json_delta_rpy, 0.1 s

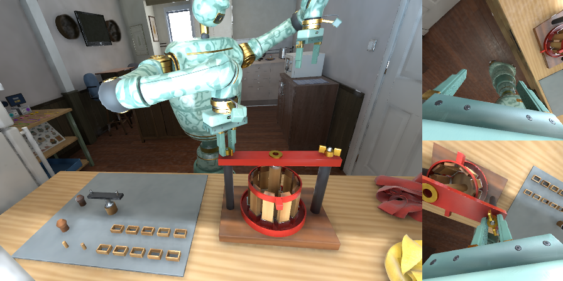R 480 -260 264, 1 0 -100, -13 -99 0, 21. L 398 256 427, 0 0 -100, 0 -100 0, 110. Base. Camera 840 -555 543, -73 49 -47, 59 80 -9

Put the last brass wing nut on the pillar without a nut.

{"right": {"rotation": {"roll": 0.0, "pitch": 0.1, "yaw": -11.8}, "grip": 0.00}}
